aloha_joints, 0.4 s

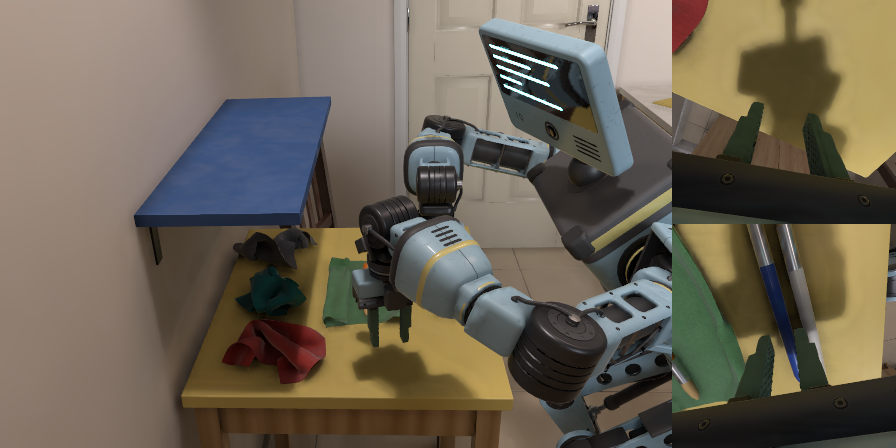R joints 144 9 -88 98 -76 92 -1, 468 34 38, 0 1 -100, -100 0 0, 21. L joints 143 47 -84 98 100 -104 -22, 557 260 72, 1 1 -100, -96 -26 -1, 40. Torso joints 175. Base. Camera 561 1156 715, 8 -90 -44, -100 -6 -5
[2.489, 0.824, -1.462, 1.712, 1.739, -1.811, -0.391, 0.36, 2.515, 0.156, -1.536, 1.704, -1.335, 1.598, -0.012, 0.19, 0.175, 0.000, 0.000, 0.000]

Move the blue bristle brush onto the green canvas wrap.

[2.489, 0.824, -1.462, 1.712, 1.739, -1.811, -0.391, 0.36, 2.494, 0.156, -1.552, 1.709, -1.358, 1.582, -0.012, 0.19, 0.175, 0.000, 0.000, 0.000]
